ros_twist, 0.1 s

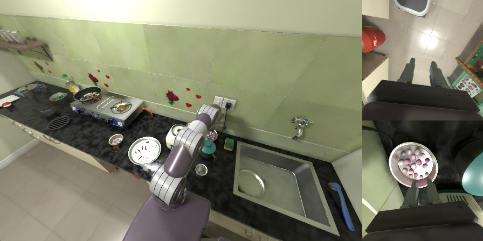R -5 -723 113, 17 -9 -98, -11 99 -11, 25. L 388 220 205, 7 1 -100, -11 99 0, 39. Base. Head -69 46. Camera -31 -78 867, 25 -65 -72, -93 -36 0

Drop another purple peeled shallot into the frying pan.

right_twist: {linear: {x: -0.002, y: 0.011, z: -0.128}, angular: {x: 0.21, y: -0.12, z: 0.04}}
right_gripper: {position: 0.025}
left_twist: {linear: {x: 0.000, y: 0.000, z: 0.000}, angular: {x: 0.00, y: 0.00, z: 0.00}}
left_gripper: {position: 0.039}
cmd_vel: {linear: {x: 0.000, y: 0.000}, angular: {z: 0.00}}
head: {pan: 0.00, tilt: 0.00}
